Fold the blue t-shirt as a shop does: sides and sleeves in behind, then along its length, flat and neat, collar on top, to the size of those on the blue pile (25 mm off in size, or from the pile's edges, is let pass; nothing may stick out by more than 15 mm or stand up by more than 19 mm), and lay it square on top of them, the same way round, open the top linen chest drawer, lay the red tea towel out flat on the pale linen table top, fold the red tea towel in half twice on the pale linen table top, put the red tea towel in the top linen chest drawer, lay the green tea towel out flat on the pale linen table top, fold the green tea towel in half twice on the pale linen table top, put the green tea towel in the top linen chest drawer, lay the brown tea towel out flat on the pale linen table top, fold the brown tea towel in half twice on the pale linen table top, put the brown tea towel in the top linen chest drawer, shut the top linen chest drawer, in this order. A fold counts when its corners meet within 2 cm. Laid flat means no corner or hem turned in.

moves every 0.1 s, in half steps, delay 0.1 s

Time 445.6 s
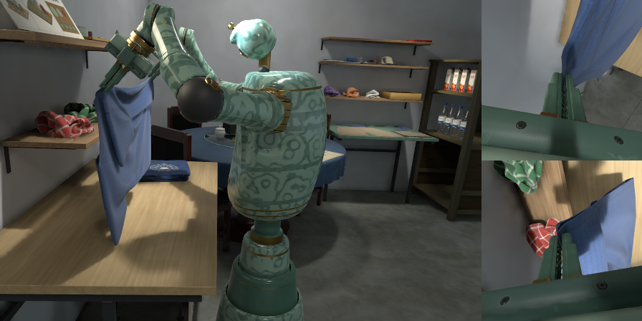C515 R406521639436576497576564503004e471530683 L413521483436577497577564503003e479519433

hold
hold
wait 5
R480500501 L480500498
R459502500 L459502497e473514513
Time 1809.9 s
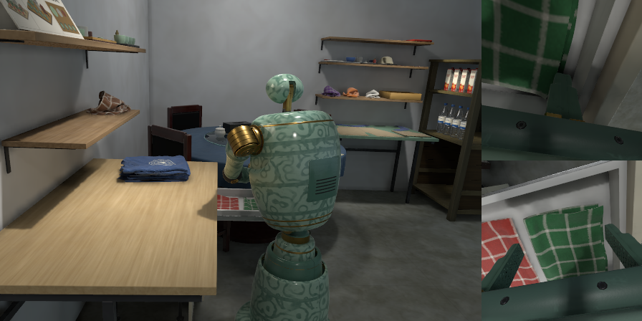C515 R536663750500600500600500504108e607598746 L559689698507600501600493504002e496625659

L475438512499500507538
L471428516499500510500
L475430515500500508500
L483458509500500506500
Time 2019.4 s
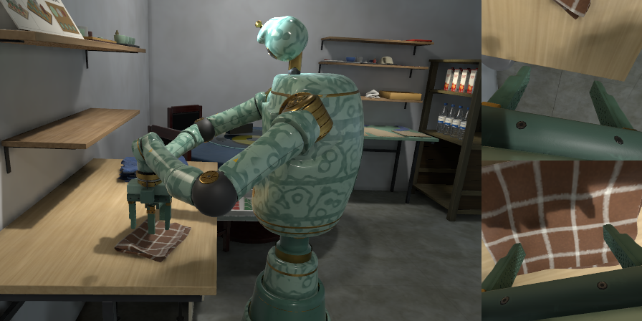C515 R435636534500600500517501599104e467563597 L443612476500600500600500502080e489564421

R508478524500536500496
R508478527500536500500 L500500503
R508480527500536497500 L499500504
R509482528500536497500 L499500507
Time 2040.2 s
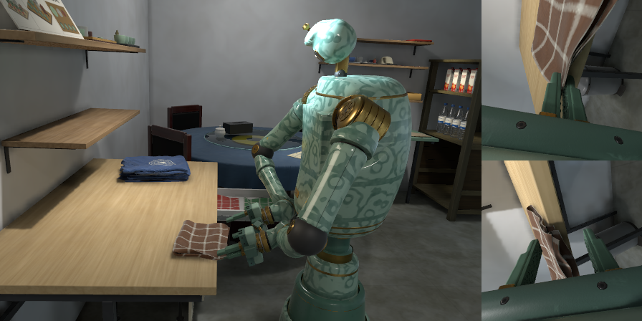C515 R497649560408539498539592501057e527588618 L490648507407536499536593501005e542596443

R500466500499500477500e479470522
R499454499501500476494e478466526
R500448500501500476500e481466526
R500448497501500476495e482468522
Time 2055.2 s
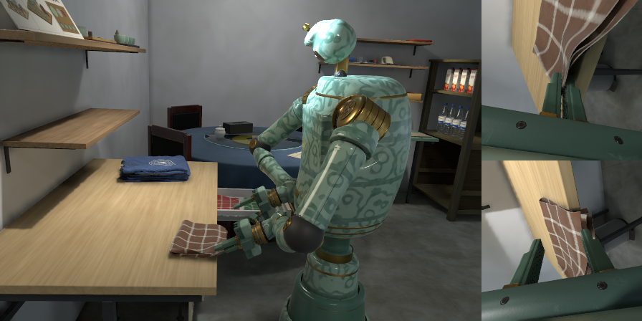C515 R503636559409541498541591501050e526587621 L487644506410544499544590501004e540593440

R501518501499502530500
R501520501499502530503
R501524501499500530500
R504526501501500528500
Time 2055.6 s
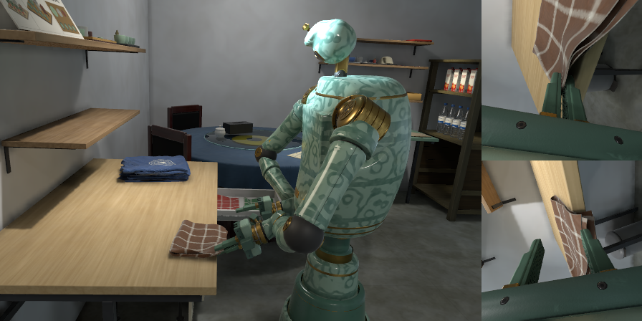C515 R503640559402519499519598500053e533594616 L487644506410544499544590501004e540593440

R504530501501500528500
R503532503501500528500
R501534501499500530500
R503536500499500530503
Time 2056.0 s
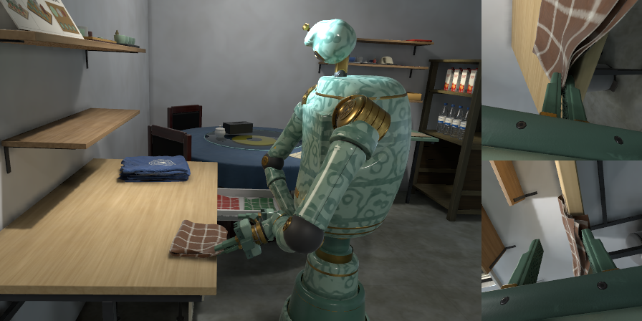C515 R504646559400497498497600500053e541600609 L487644506410544499544590501004e540593440

R503538500501500528500
R503536503501500525500
R503524503499500516500
hold
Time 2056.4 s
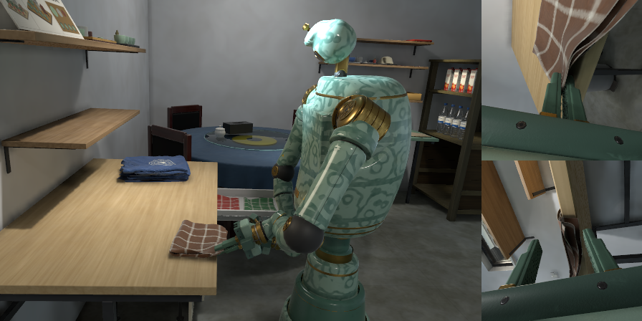C515 R504653559403476498476597499056e551606598 L487644506410544499544590501004e540593440

hold
R499500501501502499500
hold
hold
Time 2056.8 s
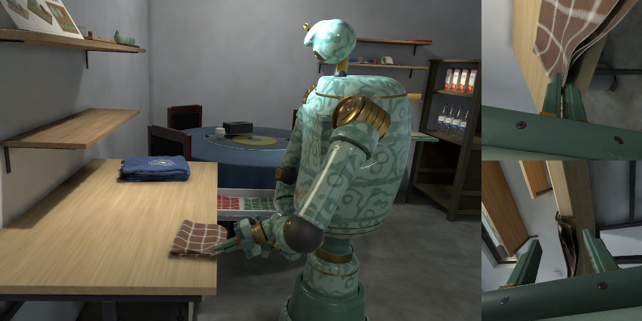C515 R504654559403476499476597499056e551606598 L487644506410544499544590501004e540593440

hold
R494498500500500503504
R487496499500500506508
R484496499500500508500
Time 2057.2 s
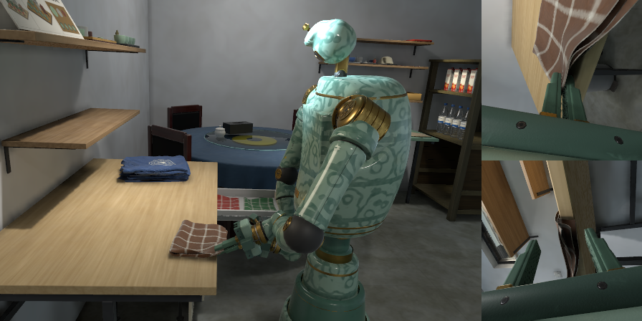C515 R503654559403474499474597500064e551606597 L487644506410544499544590501004e540593440

R486498500499500507504
R486498500500500506500
R486496498500500506504
R484496499500500506500
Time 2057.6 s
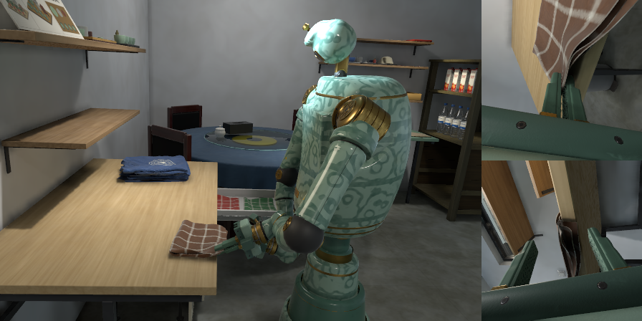C515 R500653559405469499469595499072e551606594 L487644506410544499544590501004e540593440

R484496499500500506500
R483496500500500506500
R482498499
R482498499
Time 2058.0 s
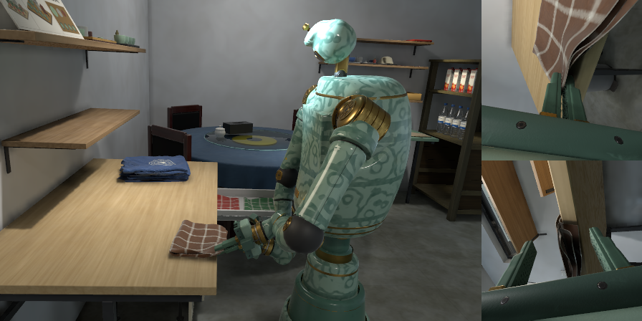C515 R496652559406465499465594499072e551606591 L487644506410544499544590501004e540593440

R482496499500500500500
R482494499
R482494499500500503500
R482494499
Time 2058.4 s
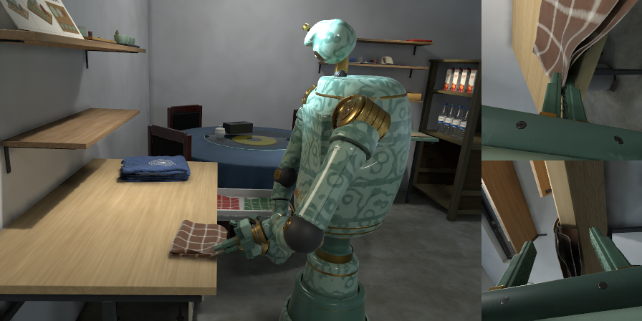C515 R492651559407464499464593499072e549605590 L487644506410544499544590501004e540593440

R482494499
R487496499
hold
hold
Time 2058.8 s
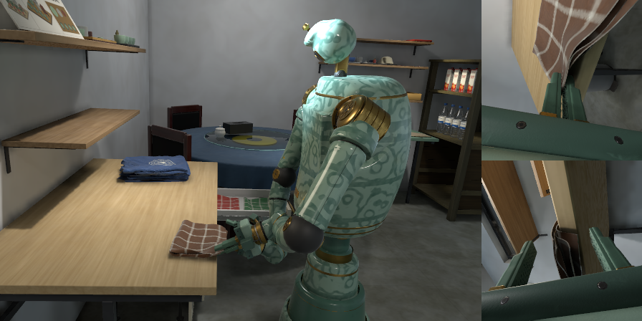C515 R489651558407464499464593499072e547605589 L487644506410544499544590501004e540593440

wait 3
R501500501
hold
R501500501
hold
hold
R497498497
R497496494500500500496
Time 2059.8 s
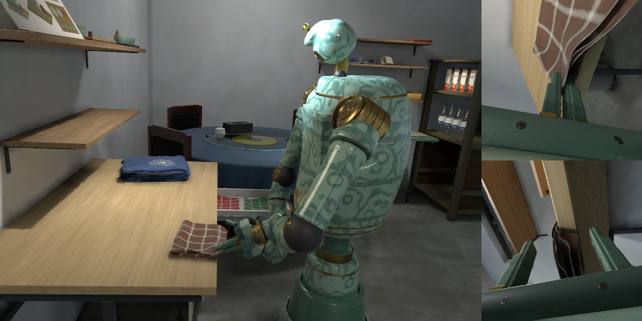C515 R489651558407464499464593499072e547605589 L487644506410544499544590501004e540593440

R497496492
R497496492
R497494494
R499492499500500500496
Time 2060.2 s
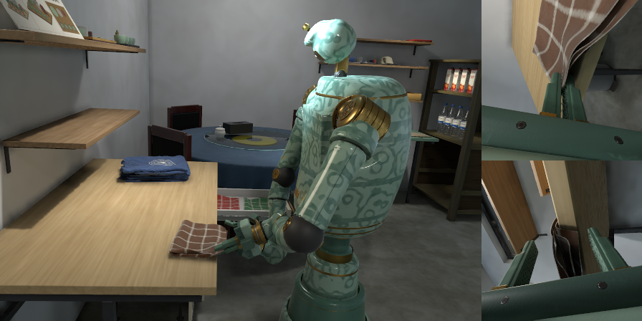C515 R488650557407464499464593500068e547605589 L487644506410544499544590501004e540593440

R499492501
R500492500
R503492500
R506494500500500500496
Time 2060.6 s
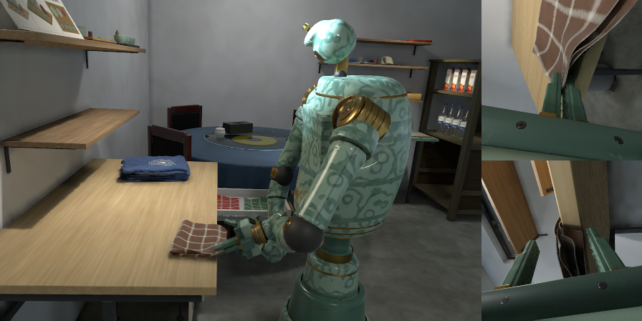C515 R489648557407464499464593499064e545604591 L487644506410544499544590501004e540593440

R507496501
R508498500
R508498500
R508496500500500500496
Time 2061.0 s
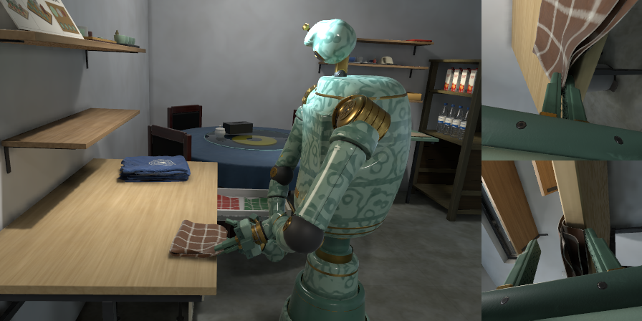C515 R490648557407464499464593500060e545604593 L487644506410544499544590501004e540593440

R508496500
R508496500
R506496500
R503496500499500501495
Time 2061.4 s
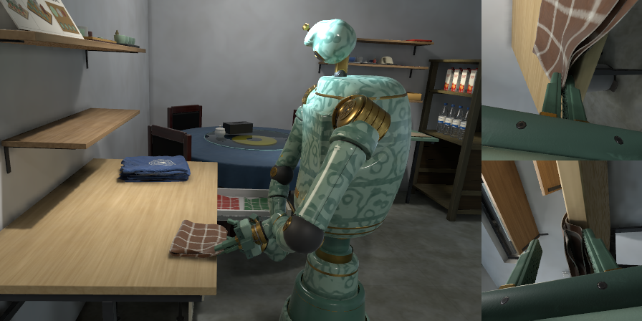C515 R492647557406465499465594500056e546604594 L487644506410544499544590501004e540593440

R501496501
R503494500500500500497
hold
R501496501
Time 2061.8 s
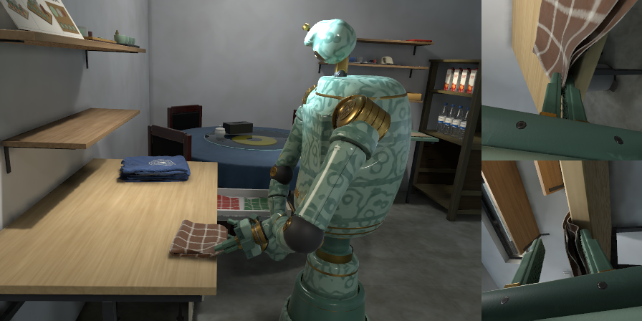C515 R492646557407464499464593499048e545604595 L487644506410544499544590501004e540593440

hold
R501498499
hold
hold
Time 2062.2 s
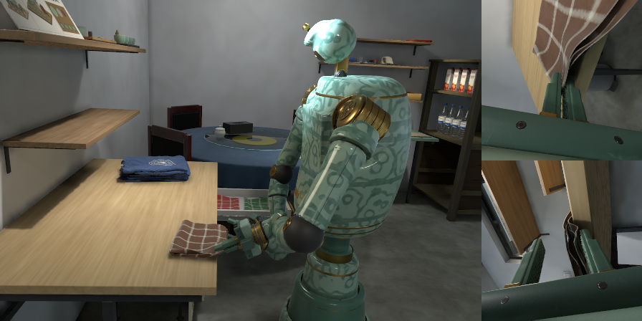C515 R492646557407464499464593499048e545604595 L487644506410544499544590501004e540593440

hold
R500496500
R500492500500500500496
R500492503
R500492503
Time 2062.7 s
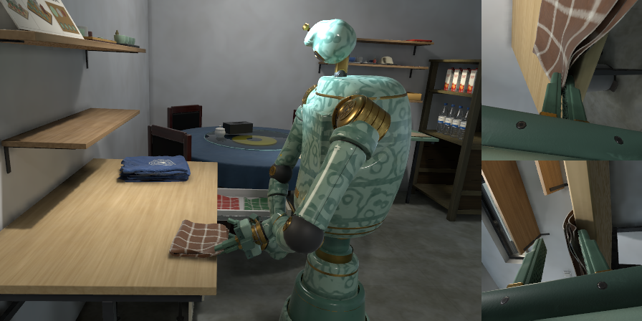C515 R492645557407464499464593499044e544604597 L487644506410544499544590501004e540593440

R501492501
R500492500500498500497
R497496500
R493498502
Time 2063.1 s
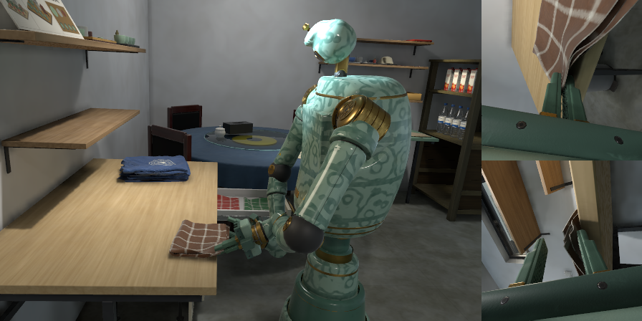C515 R492644557406465498465594499041e543603599 L487644506410544499544590501004e540593440

R493500502
R494500500501502501497
R494500500e493498490
R494500500500500500500
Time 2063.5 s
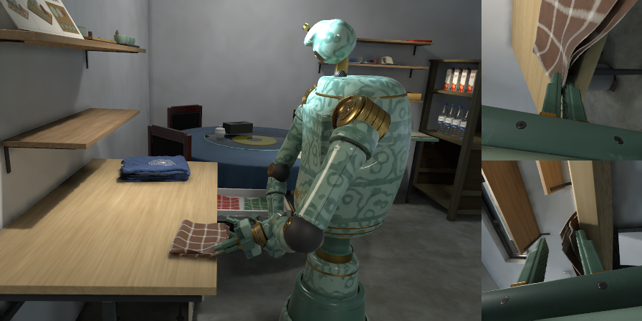C515 R490644557407464499464593500038e543603597 L487644506410544499544590501004e540593440

hold
hold
hold
hold
R499502501499500499494
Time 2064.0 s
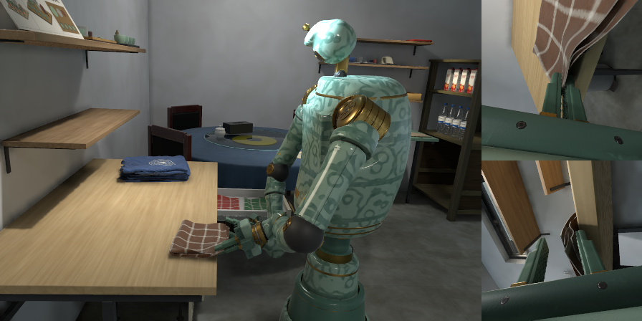C515 R490644557407464498464593500038e542603597 L487644506410544499544590501004e540593440

R497504500500500497488
R497506500501500496500
R497506500500500497494
R497506500500500497500
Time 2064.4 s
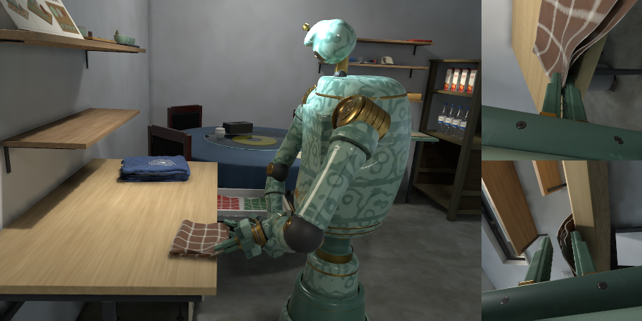C515 R489645558406466498466594499020e542603597 L487644506410544499544590501004e540593440

R497506500500500497494
R497506500501500496500
R497506500500500494495
R499506501
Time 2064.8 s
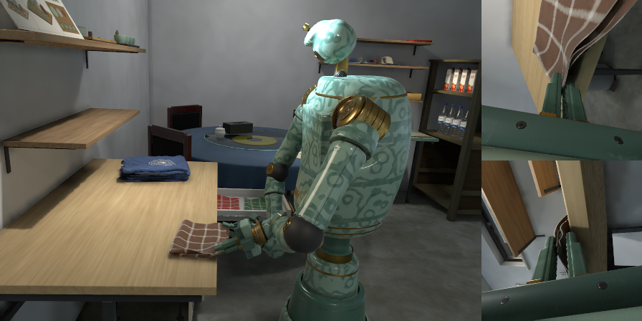C515 R489647557405469498469595500008e541602597 L487644506410544499544590501004e540593440

R499506501500500497495
R497506500500500494500
R497504500500500494500
hold
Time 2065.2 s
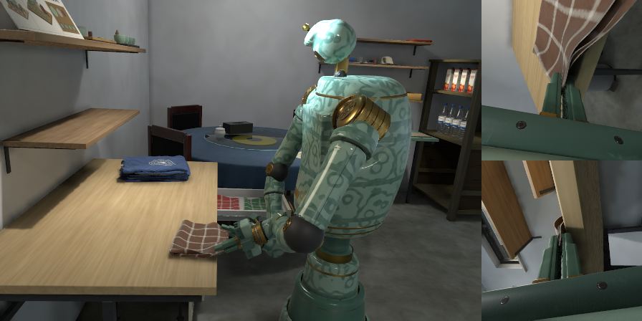C515 R488648558404472499472596499004e541602597 L487644506410544499544590501004e540593440

R500502500
hold
hold
hold
R500496500501500490500
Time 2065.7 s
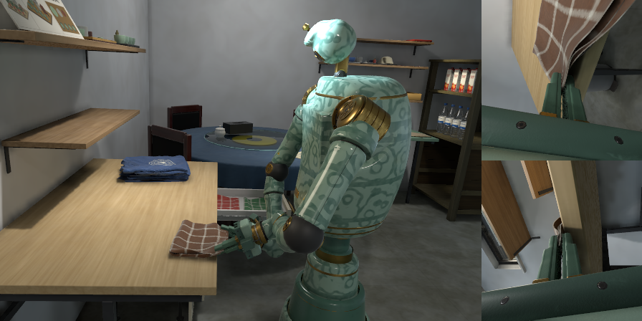C515 R488648558404472499472596499004e541602597 L487644506410544499544590501004e540593440

R499490499499500480500 L500498500
R499488499499500477500 L500494500
R499486499499498477500 L500492500
R499484499501498476500 L500492500
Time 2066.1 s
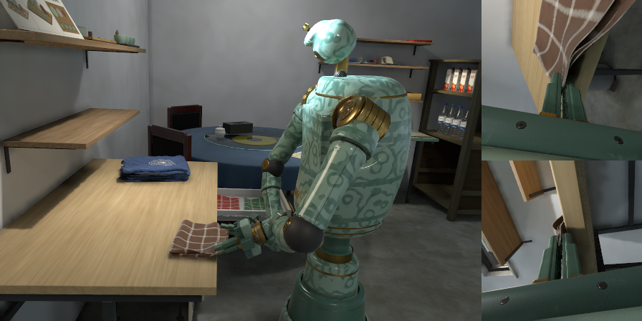C515 R488647558401486499486599500004e534598605 L487643506410544499544590501004e540593440

R499482499502500477500 L500492500
R499482499501500479500e468472525 L500490500
R499480499499500477500 L500488500
R497478500501500476500 L497486500
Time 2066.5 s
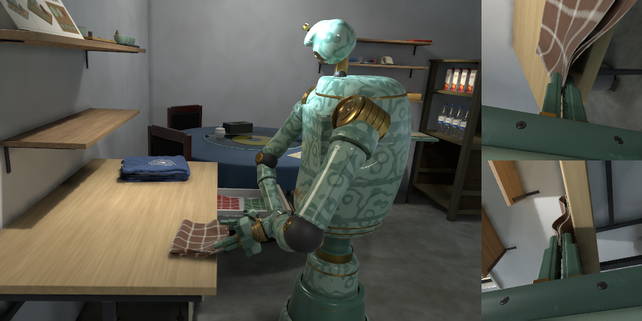C515 R487643557400503498503600500004e528592611 L487642506410544499544590501004e539592439

R494478500501500476500 L497484500500500494500
R490476499499500477500 L494480500500500492500
R487472499498500476500 L490476499500500492500
R484470499499500475500 L487474499501500493500
